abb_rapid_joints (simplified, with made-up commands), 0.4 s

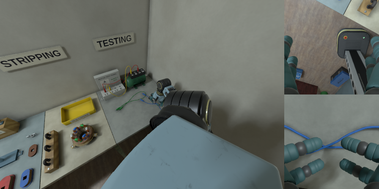R joints -29 18 45 113 37 -95 -31, 245 -504 36, 12 1 -99, 99 3 12, 22, tips 19 -19 109, 19 19 109, -19 19 109, -19 -19 110. L joints 95 64 -86 101 -86 98 -53, 474 309 291, 0 0 -100, 0 -100 0, 112, tips 19 66 131, 19 -66 131, -19 -66 131, -19 66 131. Torso joints 786. Base. Head -57 49. Camera 95 -65 663, 36 -55 -76, -84 -55 0
T_ROB_R: MoveAbsJ [-29.2,17.9,45.0,113.2,37.0,-95.0,-31.3], v10, fine, tool0;
T_ROB_R: g_MoveTo 22.2;
T_ROB_R: Set_thumb [18.6,-19.0,109.0];
T_ROB_R: Set_index [18.6,19.4,109.2];
T_ROB_R: Set_middle [-18.6,19.2,109.3];
T_ROB_R: Set_ring [-18.6,-19.0,109.6];
T_ROB_L: MoveAbsJ [95.4,63.6,-86.5,100.6,-86.0,97.7,-52.6], v10, fine, tool0;
T_ROB_L: g_MoveTo 111.7;
T_ROB_L: Set_thumb [18.6,66.1,131.0];
T_ROB_L: Set_index [18.6,-66.1,131.0];
T_ROB_L: Set_middle [-18.6,-66.1,131.0];
T_ROB_L: Set_ring [-18.6,66.1,131.0];
Set_torso [785.5];
Set_base [0.0,0.0,0.0];
Set_head [-56.8,49.1];

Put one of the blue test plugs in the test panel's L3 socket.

T_ROB_R: MoveAbsJ [-29.6,24.8,39.7,111.3,40.0,-93.8,-44.5], v80, fine, tool0;
T_ROB_R: Set_thumb [18.6,-19.6,108.8];
T_ROB_R: Set_index [18.6,19.8,109.4];
T_ROB_R: Set_middle [-18.6,19.6,108.9];
T_ROB_R: Set_ring [-18.6,-19.3,108.8];
Set_base [-0.1,-0.1,0.0];
